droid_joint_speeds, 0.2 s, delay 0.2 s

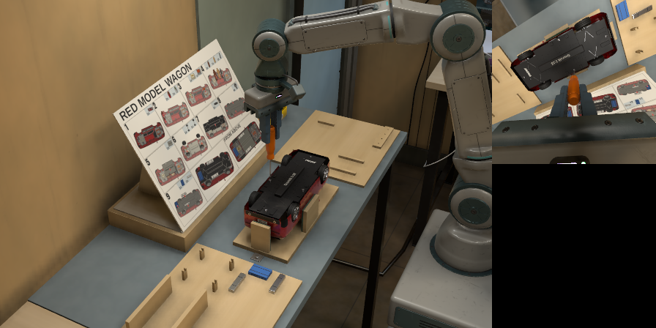R joints -1 11 19 92 -4 77 -139, 498 135 224, 0 0 -100, 35 94 0, 17. Torso joints 370. Camera -48 1219 983, 40 -72 -57, -88 -48 -2

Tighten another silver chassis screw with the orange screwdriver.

[-0.15, 0.00, -0.16, 0.03, 0.02, -0.03, 1.48, 1.00, 0.000]
